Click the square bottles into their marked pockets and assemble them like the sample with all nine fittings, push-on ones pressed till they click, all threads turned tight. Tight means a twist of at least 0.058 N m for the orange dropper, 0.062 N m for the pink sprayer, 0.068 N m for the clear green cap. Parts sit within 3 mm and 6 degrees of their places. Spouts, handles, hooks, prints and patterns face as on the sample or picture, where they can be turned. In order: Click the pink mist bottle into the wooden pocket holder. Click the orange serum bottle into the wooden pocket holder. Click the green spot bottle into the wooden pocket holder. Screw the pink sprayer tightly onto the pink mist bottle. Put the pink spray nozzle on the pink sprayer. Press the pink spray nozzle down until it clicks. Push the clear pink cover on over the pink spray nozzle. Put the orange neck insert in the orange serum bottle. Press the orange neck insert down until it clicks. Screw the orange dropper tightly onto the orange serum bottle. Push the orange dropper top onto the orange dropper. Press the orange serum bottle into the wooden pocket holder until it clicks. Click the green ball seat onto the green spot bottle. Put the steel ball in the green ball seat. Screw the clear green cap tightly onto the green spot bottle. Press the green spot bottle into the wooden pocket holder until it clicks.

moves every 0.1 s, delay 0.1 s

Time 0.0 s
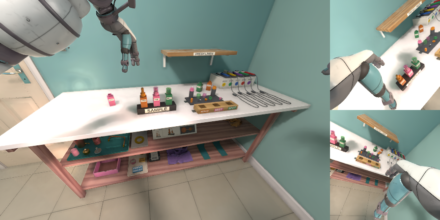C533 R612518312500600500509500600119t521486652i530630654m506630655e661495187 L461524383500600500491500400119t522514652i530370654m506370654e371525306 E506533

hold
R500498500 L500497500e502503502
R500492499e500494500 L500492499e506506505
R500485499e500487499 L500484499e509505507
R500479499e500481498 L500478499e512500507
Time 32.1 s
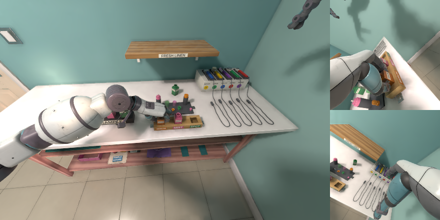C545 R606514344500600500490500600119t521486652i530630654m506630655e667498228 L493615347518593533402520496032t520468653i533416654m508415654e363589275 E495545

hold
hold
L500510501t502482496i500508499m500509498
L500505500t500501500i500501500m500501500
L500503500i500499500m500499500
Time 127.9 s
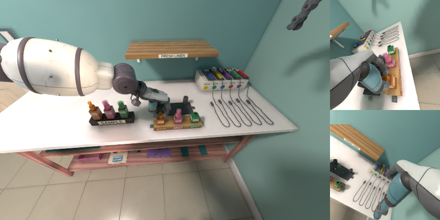C545 R606515345500600500490500600119t521486652i530630654m506630655e668499228 L493605348502600499411502455018t522461653i534423654m508424654e370514294 E495545

Re500500501 L500502501500526499500e496545506
L500502501500529500500
L500502502499534500500
L501502502499539500500
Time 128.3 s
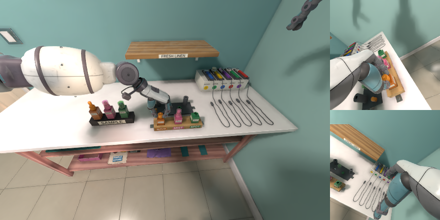C546 R606515345500600500490500600119t521486652i530630654m506630655e668499228 L494605348502600499400502492018t522461653i534423654m508424654e369527296 E495545

L501502502499544500500e528525524
L501502501500549500500
L502502501500552500500e545512532
L502503501499552501500
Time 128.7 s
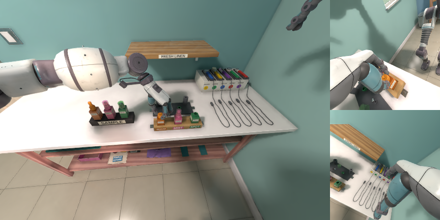C546 R606516345500600500490500600119t521486652i530630654m506630655e668499228 L493605348501600498414502552018t522461653i534423654m508424654e378538305 E495545

L502502501499549501500e549502529
L502502501500545501500
L501502501500536501500e535490517
L501502500500526502500
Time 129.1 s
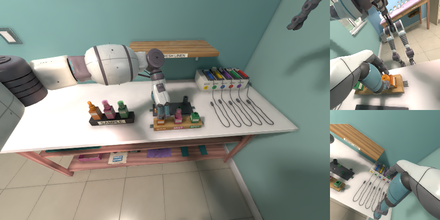C546 R606515344500600500490500600119t521486652i530630654m506630655e667499228 L494605348500600498464502593018t522461653i534423654m508424654e395540315 E495545

L500501501500514502500
L500502500500506501500
Lt499492498
hold
